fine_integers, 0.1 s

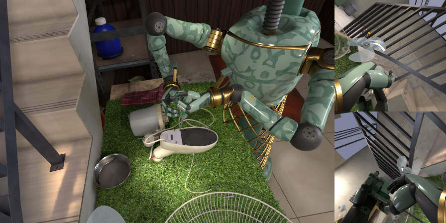R 367 -127 301, 22 97 11, 98 -21 -5, 35, tips 13 17 104, 18 64 106, 4 64 105. L 379 -156 350, 21 -95 21, -96 -16 24, 0, tips 30 -57 88, 15 -31 52, 4 -31 50. Camera 730 144 740, -52 -48 -71, -60 79 -10
36728,-12747,30087,-12912,-9836,-13956,3486,1297,1654,10434,1769,6383,10563,358,6417,10524,37933,-15552,34956,12609,-7753,12755,0,2984,-5718,8757,1509,-3095,5222,433,-3133,5023

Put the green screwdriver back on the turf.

36815,-11983,29761,-12927,-9853,-13940,3700,1298,1420,10429,1770,6411,10563,355,6392,10527,37919,-15572,34962,12601,-7751,12758,0,2810,-6123,8493,1630,-3438,4877,463,-3403,4706
